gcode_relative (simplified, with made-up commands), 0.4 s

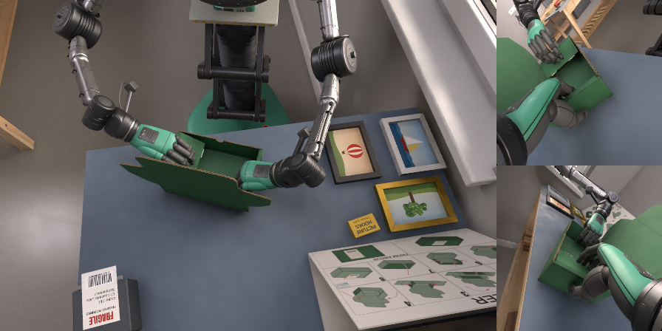R 542 -100 878, 7 28 -96, 22 93 29, 53, tips 15 15 124, 21 81 125, 4 84 125, -12 79 122, -27 82 109. L 587 103 841, 0 -6 -100, 19 98 -6, 5, tips 18 -36 124, 20 -55 124, 5 -56 123, -12 -55 120, -27 -57 109. Base. Camera 881 112 1626, -40 -3 -92, -8 100 0

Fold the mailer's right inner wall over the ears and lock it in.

T1 G91 G1 X1.7 Y-2.6 Z-9.5 A-10.7 B2.4 C2.4 S39.4
T1 M100 (thumb) 0.1 3.8 0.0
T1 M100 (index) 0.1 -4.2 0.0
T1 M100 (middle) 0.0 -5.2 0.4
T1 M100 (little) 0.0 -5.9 0.1
T2 G91 G1 X0.0 Y0.0 Z0.0 A0.0 B0.0 C0.0 S0.0
